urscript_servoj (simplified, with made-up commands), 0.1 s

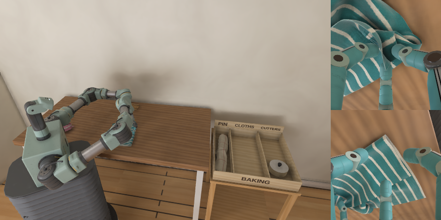R joints 108 -1 -95 79 -106 107 49, 478 86 965, 0 0 -100, -100 8 0, 52, tips 0 -34 147, 30 17 147, -30 17 146. L joints 95 47 -89 89 -126 116 59, 542 300 903, 0 0 -100, 57 82 0, 21, tips 0 18 147, 16 -9 147, -17 -10 147. Torso joints 266. Base. Camera 272 -1027 1880, 33 76 -55, 91 -41 -2
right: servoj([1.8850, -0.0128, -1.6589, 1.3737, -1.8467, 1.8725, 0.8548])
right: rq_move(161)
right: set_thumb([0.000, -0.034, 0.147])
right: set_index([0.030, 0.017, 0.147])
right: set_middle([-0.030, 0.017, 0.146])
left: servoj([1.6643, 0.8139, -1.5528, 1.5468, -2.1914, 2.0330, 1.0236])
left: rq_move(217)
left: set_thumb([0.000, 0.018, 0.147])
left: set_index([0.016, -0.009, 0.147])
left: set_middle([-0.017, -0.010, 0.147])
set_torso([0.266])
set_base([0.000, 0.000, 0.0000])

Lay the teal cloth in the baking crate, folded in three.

right: set_thumb([0.000, -0.034, 0.146])
right: set_index([0.029, 0.018, 0.147])
left: rq_move(236)
left: set_thumb([0.000, 0.012, 0.147])
left: set_index([0.011, -0.006, 0.147])
left: set_middle([-0.012, -0.007, 0.147])
set_base([0.000, 0.000, 0.0001])
